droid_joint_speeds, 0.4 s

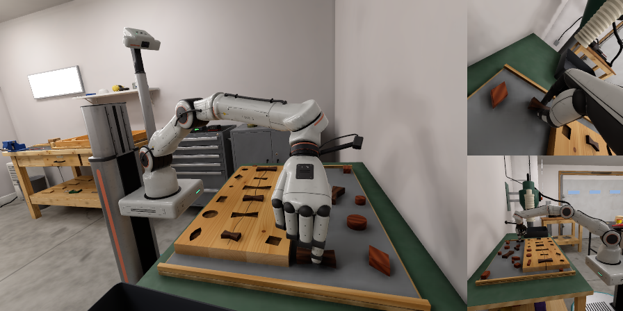R joints 24 52 47 -63 81 56, 733 -436 44, 0 -5 -100, -4 -100 5, 0, tips 21 51 176, 23 82 178, 9 62 93, -14 58 83, -30 58 75. Torso joints 394. Base. Camera 727 -876 369, -31 92 -25, 95 29 -10

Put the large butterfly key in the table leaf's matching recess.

[-0.02, -0.43, 0.47, 0.02, -0.07, 0.03, 1.00, 0.000, 0.000, 0.000, 0.000, 0.000, 0.000, 0.000, 0.003, -0.008, 0.001, 0.004, -0.005, -0.002, 0.003, -0.007, 0.000, 0.000, 0.000, 0.000]
